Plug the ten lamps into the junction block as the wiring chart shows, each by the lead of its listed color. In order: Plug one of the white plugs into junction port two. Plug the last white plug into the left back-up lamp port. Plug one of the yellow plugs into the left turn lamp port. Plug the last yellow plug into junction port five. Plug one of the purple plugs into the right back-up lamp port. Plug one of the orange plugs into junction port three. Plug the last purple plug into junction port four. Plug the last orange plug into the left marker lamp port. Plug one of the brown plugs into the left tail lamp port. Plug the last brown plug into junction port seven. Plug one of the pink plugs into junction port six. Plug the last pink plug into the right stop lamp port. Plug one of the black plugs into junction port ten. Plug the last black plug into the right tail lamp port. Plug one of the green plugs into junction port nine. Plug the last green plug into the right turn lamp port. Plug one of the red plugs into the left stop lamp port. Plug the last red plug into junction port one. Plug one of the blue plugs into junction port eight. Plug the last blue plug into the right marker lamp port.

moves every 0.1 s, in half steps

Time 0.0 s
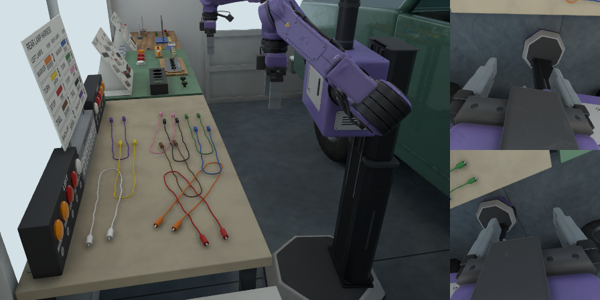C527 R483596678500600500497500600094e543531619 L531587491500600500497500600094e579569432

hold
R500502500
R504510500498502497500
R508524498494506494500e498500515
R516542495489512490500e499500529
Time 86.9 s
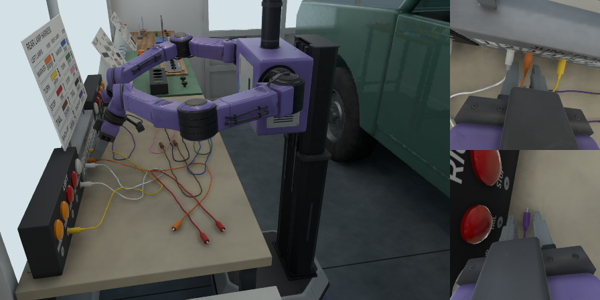C527 R380648618464583544585509552030e454585657 L398642518451586489479500598024e483589466

R493540497e496522489 L591462445500474500500e527474463
R497530499e496518493 L599472424500468500507
Re499512498 L601482409500464500500
R500508500500500500470 L601488400500462500500
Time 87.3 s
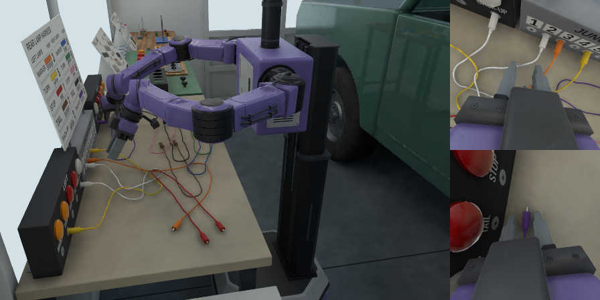C527 R380653618465583544585509552027e453588655 L414637506453586481462500592031e493585455

L599494396499462498500
L597500394501460497500
L596504393501460497500e592496444
R500498500 L596506393499460498500e597504448
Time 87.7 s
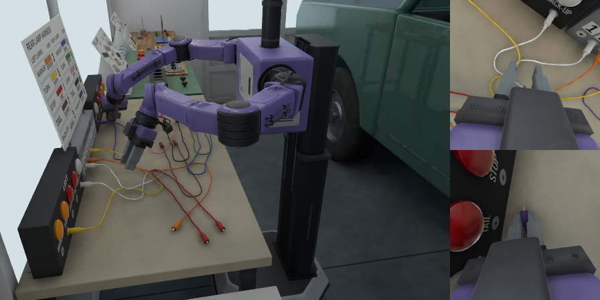C527 R380653618464583544585509552012e453588655 L430637489459586471443499582031e507583444

R505488497 L595510394499462498500e604510451
R509476492 L595512394499462498500e606510462
R519460474500492500500 L595514394500462500500
R529450455500484500500 L597516394500460500500
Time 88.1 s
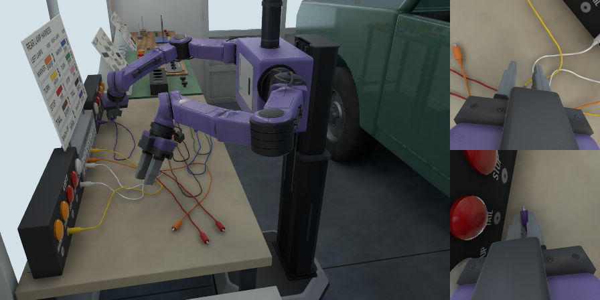C527 R382649616464583543584509554012e453587656 L446639471465586463426499568031e525584437

R536442432502472499500 L596516395500460500500
R541446412503462498500e498478492 L596518395499462498500
R542452400502456496500e493480481 L590518401499464498500
R541460394502454496500e491484473 L582518411499468498500
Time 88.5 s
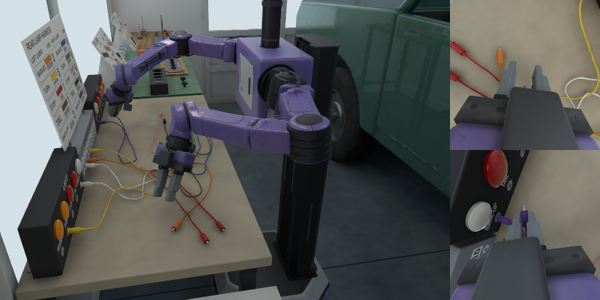C527 R388640601456583535570507571012e453583655 L461641454474586457414499551031e545587434

R541466389501454497500e488486465 L564516429499472498500
R538470386502454499500e488490461 L548512448499480498500
R537474384502454499500e487492454 L526506470
R535480383503454498500e486498450 L512504486
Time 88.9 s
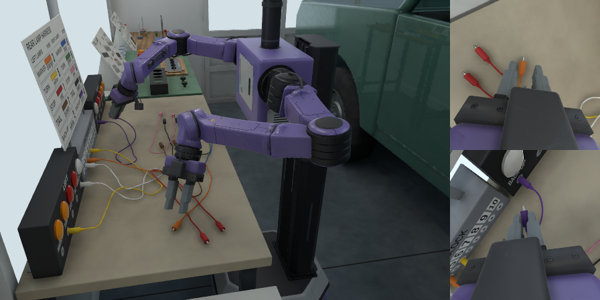C527 R395635582449583524549505587012e451580649 L469643446479586454409500541031e556589435

R534486382503452498500e486504445 L504500495500498500500
R530492379503452498500e488508444
R527496379502452499500e489508439
R524502378502454499500e490514433
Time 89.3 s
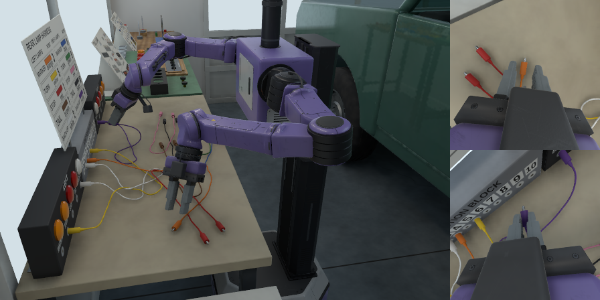C527 R400634562445583511523503597012e449581639 L469643445480586454408500540031e556589436

R522510377502454499500e493518430
R516516376503454501500e495526426
R507528379503452501500e498534427
R496536385501454502500
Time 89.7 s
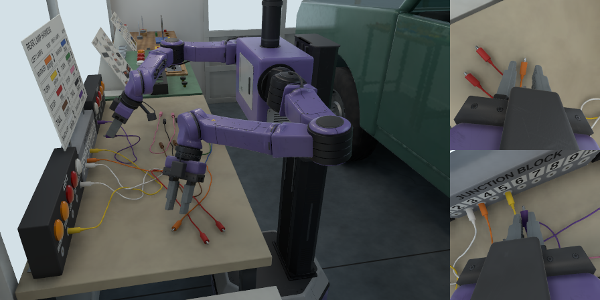C527 R402637541444583498497501600012e448585626 L469643445480586454408500540031e556588436

R483546405500462500500
R468550428501472502500
R464544456
R465534477
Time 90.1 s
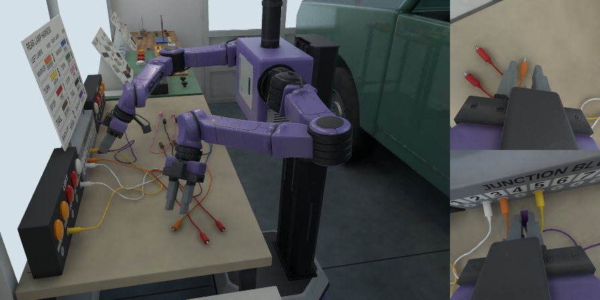C527 R398644529445583490481500598012e449590616 L469643445480586454409500540031e556589436

R476520491498498501500
hold
hold
hold
L500500500
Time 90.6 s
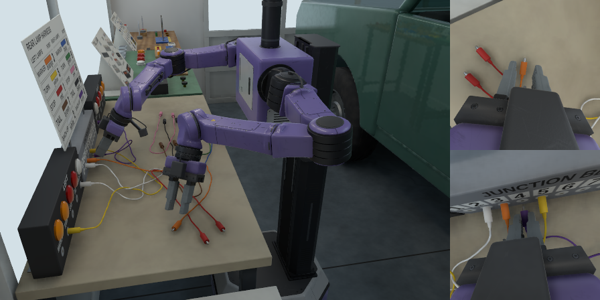C527 R396646528445583489481500598012e449591615 L469643445480586454408500540031e556589436

hold
R496500500
R487500498e502510496
R479500496
R474500495
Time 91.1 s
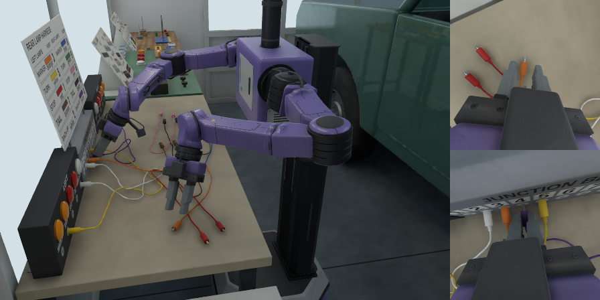C527 R393646528445583489481500598012e450592614 L469643445480586454408500540031e556589436

R469500495
R466498495
R467500496
R472500496
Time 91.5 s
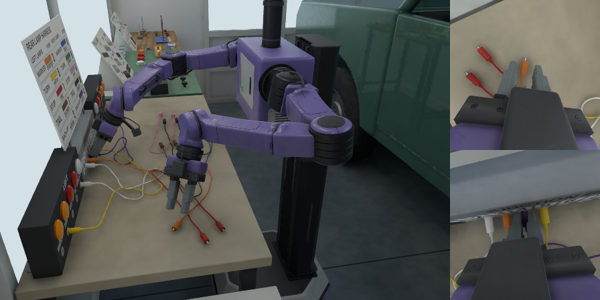C527 R391646527447584490481500598012e450593611 L470643446479586454409500540031e556589436

hold
hold
hold
hold
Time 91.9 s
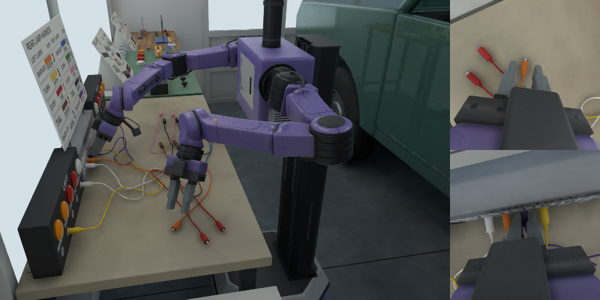C527 R391646527447584490481500598012e450593610 L470643446479586454409500540031e556589436

hold
hold
hold
R490500499
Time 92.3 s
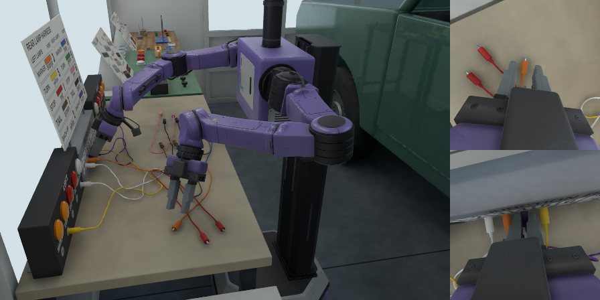C527 R391646527447584490481500598012e450593610 L470643446479586454409500540031e556589436

R501500502
R504500502
R504500502499500503511
hold
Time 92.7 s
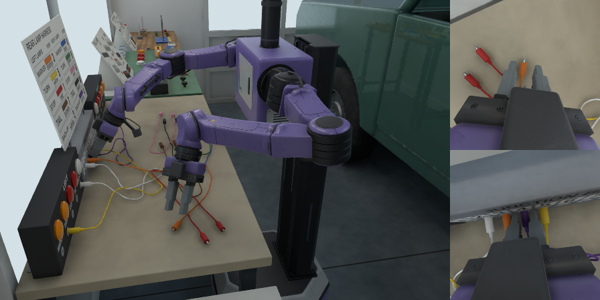C527 R391646528445583489481500598023e450592612 L469644445480586454408500540031e556589435

hold
hold
hold
hold
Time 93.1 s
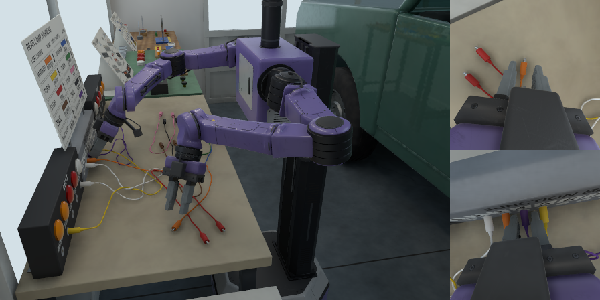C527 R391646528445583489481500598023e450592612 L469643445480586454409500540031e556589436

R512484504 L500516500
R526468512e495490526 L501534502500498500500
R539456537e490480557 L501548502
R541454568499500498500e488476584 L499550503500498500500
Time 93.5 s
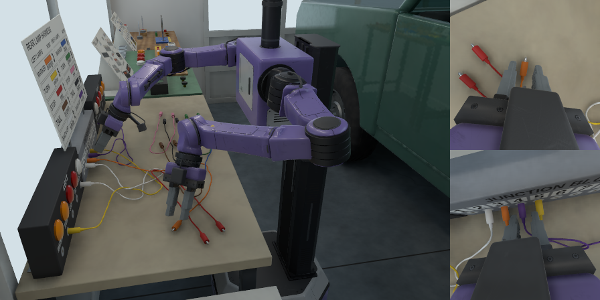C527 R396641531445583489481500598023e449590616 L469649445480586454408500540031e555589435

R534460603501500497500e492476610 L499540503
R524470625501500495507e499482627 L499528503
R515478638501502495500e508488633 L500514500
R513484642501502495500e521490635 L500508500500500500470
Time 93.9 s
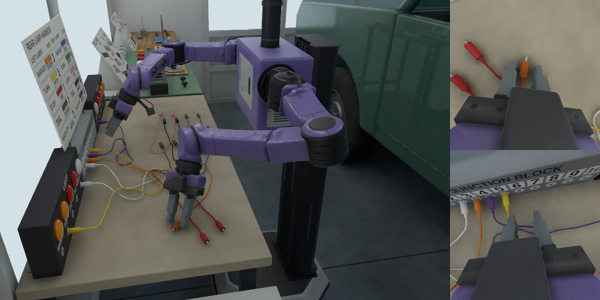C527 R400636551447584489481501598030e448587636 L469654446480587454408500539030e554589435

R514486643501502495500e530490631
R519488643503500493500e540496632
R523490643503500493500e553498627
R527490642503500493500e561500624 L500498500
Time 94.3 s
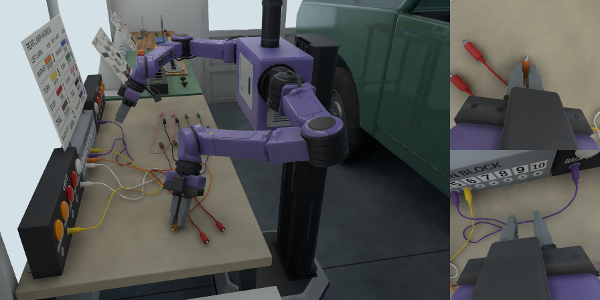C527 R403634575449586490481500598030e454586658 L469654446480586454408500539012e554589435

R532492642501502495500 L499488498
R534490641501502495500 L495472496500502500500
R540492640501502495500 L484458489500512500500
R543492640503500493500 L471446483500522500500
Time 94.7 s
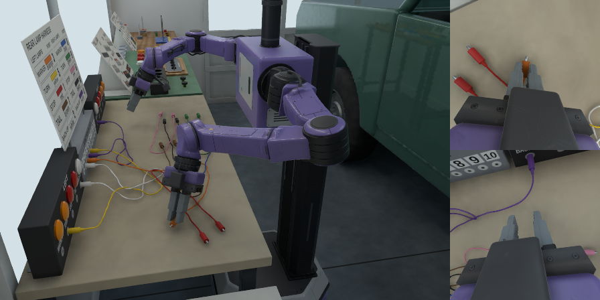C527 R409632598451587490481501598030e468585678 L468649445479587455409500542012e554588435

R546492638503500493500e612502593 L454442470500534500500
R548492637502500492500e621506584 L441444461500542500500
R551492635 L432450452500546500500
R553492634501502495500 L425456449499546503500
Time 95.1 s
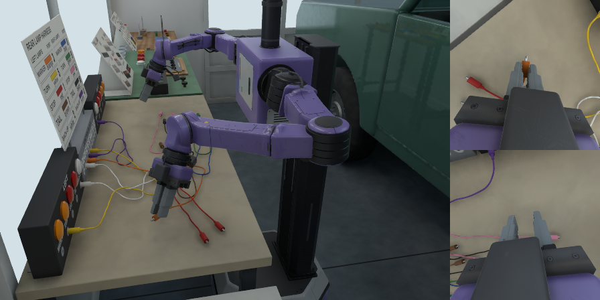C527 R417631621454588491481500598030e487586693 L458640438469587461422500562012e555588435

R555492633501502495500 L423464446499546503500
R556492632501500495500 L420472445499546503500
R554494624501500495500 L418482445498548501500
R551494612501500495500e621504515 L418490445498548501500
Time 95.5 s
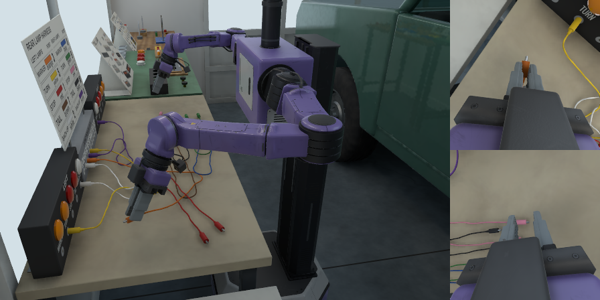C527 R426630642457590491481500598030e511587700 L444636429460587471441500581012e551587435

R542496589 L418502445498548501500
R530496566 L417512447498546501500
R518498538501500497500 L417526452500546500500
L419536458500546500500
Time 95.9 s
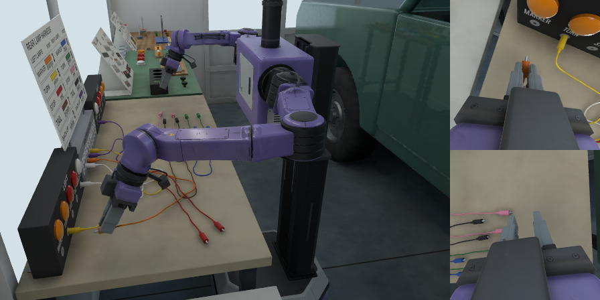C527 R431629653458590492481501598030e525588701 L431638420454587483465500594012e541585434

R501500506 L427544467501538502500
L433546475499528503500e434510507
L446542484498516501500e444514508
R501500502 L459532490
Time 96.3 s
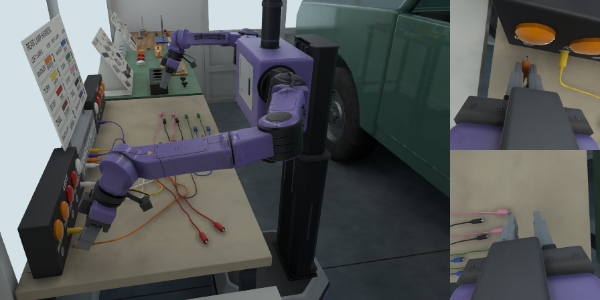C527 R431629653458591492481500598030e525588701 L420645416451586490481500598012e530586436

L476520496
hold
hold
L500502500
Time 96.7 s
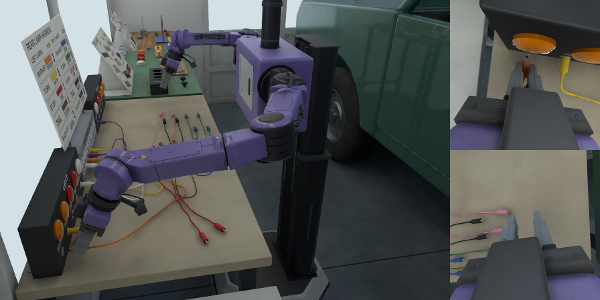C527 R431629653458591492481500598030e525588701 L418647416451586490481500598012e526587436

hold
hold
L493500500
L485500498
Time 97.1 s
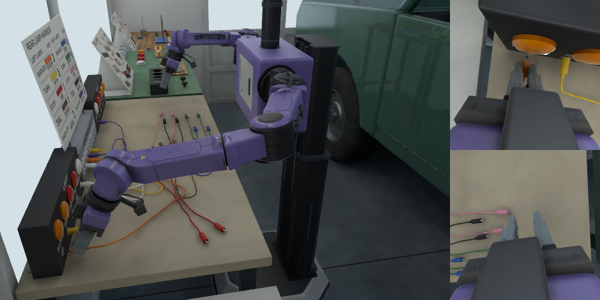C527 R431629653458591492482500598030e525588701 L417647416451587490481500598012e526587436

L476500496
L472500496
L469500495
L469500495
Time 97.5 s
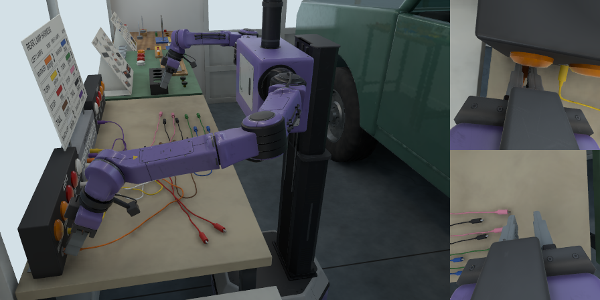C527 R431629653458590492481501598030e525588701 L413647415452587490481500598012e521587438

L472500496
L479500496
hold
L479500496
R495502499
hold
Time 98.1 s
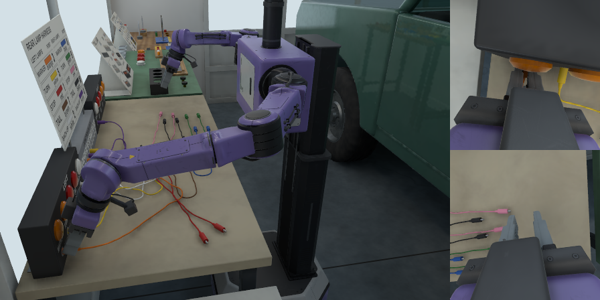C527 R432629653458590492481501598030e525588701 L413647415453588490481500598012e518587439

hold
L490500499
L501500502
R493502497 L503500501
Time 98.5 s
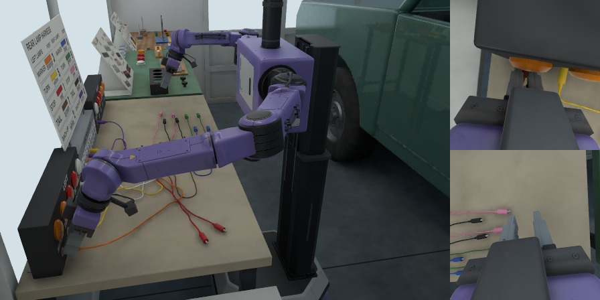C527 R431629653458590492482500598030e525588701 L413647415452587490481501598012e519586438

L503500501500500504511
hold
hold
R499500498 L503500498
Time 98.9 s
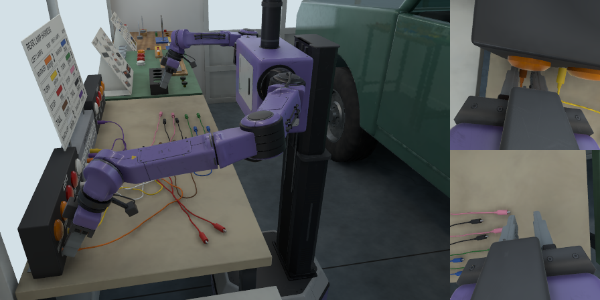C527 R431629653458591492482501598030e525588701 L413647415451586490481500598023e521586438

L503500498
hold
hold
hold
R503500501 L510484505
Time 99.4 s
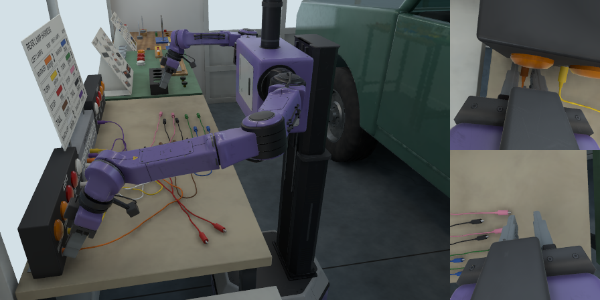C527 R431629653458591492482501598030e525588701 L413647415451586490481500598023e521587438

L523468514500502500500
L538454540500510500500
L547454570500518500500
L545462601500528500500
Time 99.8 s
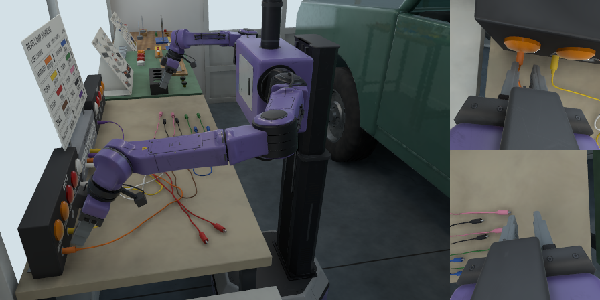C527 R431629653458591492481500598030e525588701 L418641420450586492485500599023e529585436

L540474625500534500507
L534484638502540499500
L528490644502540499500
L525494646502542499500
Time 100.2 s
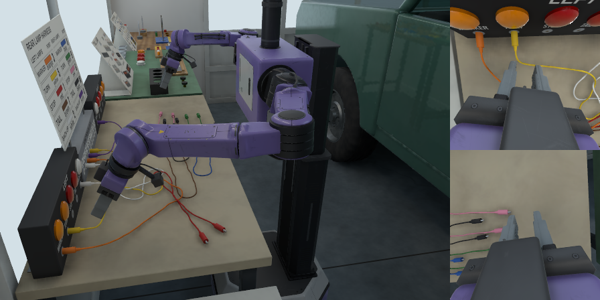C527 R431629653458591492482501598030e525588701 L424637441449586503505500600030e536585435

L523496647500542500500
L523498650500542500500e493502500
L523500650501542497500e483504499
L522502648501542497500
